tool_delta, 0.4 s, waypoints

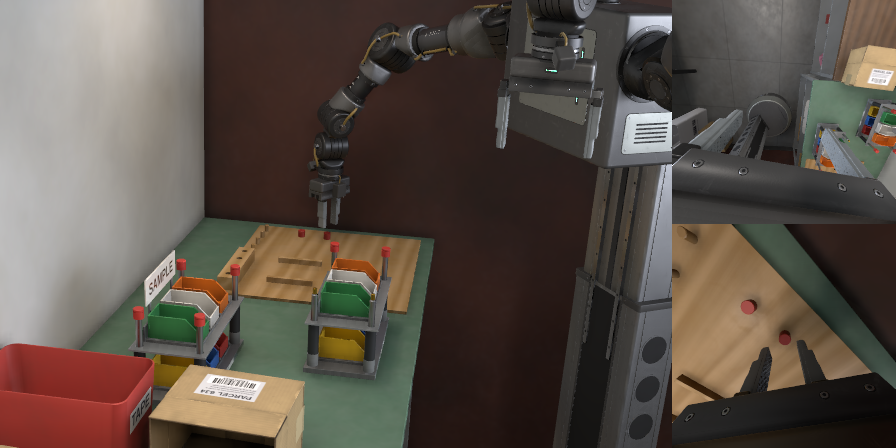R 13 780 2287, 0 100 -1, 67 0 74, 36. L 307 294 1240, 0 100 0, -95 0 32, 110. Base. Camera 840, 1 33 95, 100 -4 0

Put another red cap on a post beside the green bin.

R504503535499500501500 L501500500 B500500500
